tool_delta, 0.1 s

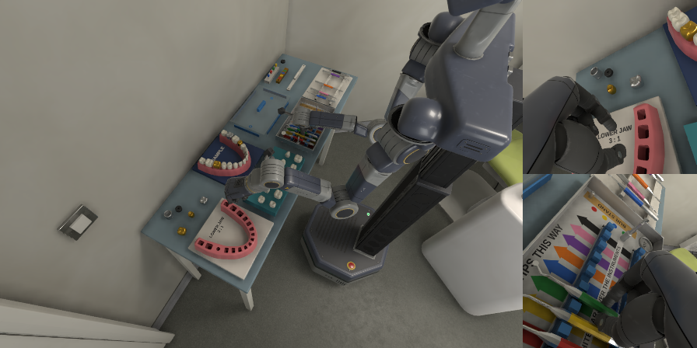R 206 996 876, 2 100 0, 50 -1 87, 0, tips 15 36 124, 16 58 125, 7 44 64, -10 42 58, -22 41 52. L -76 851 450, 0 100 0, 98 0 -21, 8, tips 15 -31 124, 15 -63 125, 6 -44 75, -10 -40 66, -21 -39 60. Base. Camera 1025, 0 84 54, 100 0 0

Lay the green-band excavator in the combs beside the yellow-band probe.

R500500501500500500502t500498500i500502500m500500500r501500501l501499500 L500500500500500500501t500501501i499499500m500500500l500500500 B500500500
